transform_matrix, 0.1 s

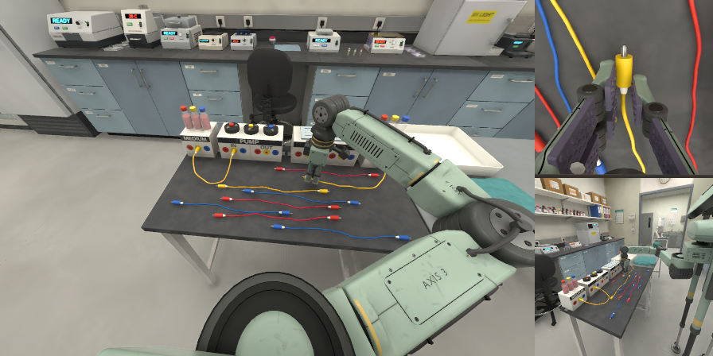R 683 -114 46, 0 0 -100, 96 -26 0, 12. Base. Head 5 47. Camera 235 7 509, 68 6 -73, 9 -100 0
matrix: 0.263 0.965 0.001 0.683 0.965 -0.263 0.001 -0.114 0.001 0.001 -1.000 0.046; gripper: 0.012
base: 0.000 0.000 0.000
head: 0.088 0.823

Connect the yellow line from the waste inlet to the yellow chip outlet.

matrix: 0.414 0.910 0.000 0.688 0.910 -0.414 0.001 -0.127 0.001 0.000 -1.000 0.071; gripper: 0.000
